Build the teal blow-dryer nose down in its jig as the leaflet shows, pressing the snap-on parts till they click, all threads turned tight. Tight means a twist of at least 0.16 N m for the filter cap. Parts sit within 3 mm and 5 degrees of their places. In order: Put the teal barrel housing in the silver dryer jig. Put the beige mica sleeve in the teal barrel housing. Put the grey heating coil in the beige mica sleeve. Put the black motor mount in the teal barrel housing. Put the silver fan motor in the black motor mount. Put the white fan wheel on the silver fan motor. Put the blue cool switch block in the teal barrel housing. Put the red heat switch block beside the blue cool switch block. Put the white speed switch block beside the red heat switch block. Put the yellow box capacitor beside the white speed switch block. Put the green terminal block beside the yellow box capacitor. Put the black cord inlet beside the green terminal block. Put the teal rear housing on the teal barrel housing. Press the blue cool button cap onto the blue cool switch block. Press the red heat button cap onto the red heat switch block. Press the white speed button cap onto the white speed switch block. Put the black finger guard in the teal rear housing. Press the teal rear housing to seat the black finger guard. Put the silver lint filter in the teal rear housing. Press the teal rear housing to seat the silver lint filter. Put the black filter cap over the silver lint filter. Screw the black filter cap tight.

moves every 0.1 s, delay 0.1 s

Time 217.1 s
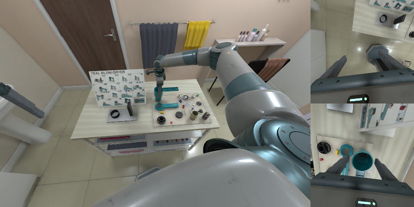C552 R506658402500600500492500600075e575560362 L382580290500600500591500541128e355489212 E476552

R501499499500500500490
R501499499500500500490
R501499499500500500490
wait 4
R501493499
R500485498
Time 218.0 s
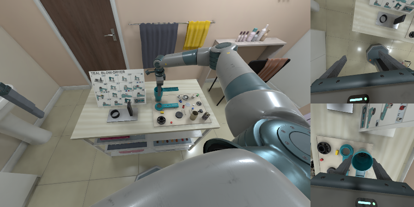C552 R506658402500600499492500600075e575560362 L382580290500600500591500541128e355489212 E476552

R499472497e502482500
R498464493e504480500
R494465481e503479500
R489473467
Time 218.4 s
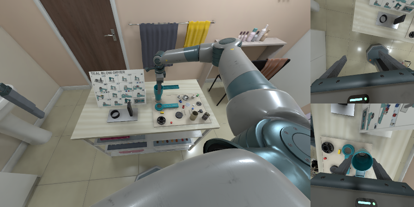C552 R505647400500600500492500600075e577553362 L382580290500600500591500541128e355489212 E476552

R482483453
R477491444
R474495439
R472496438
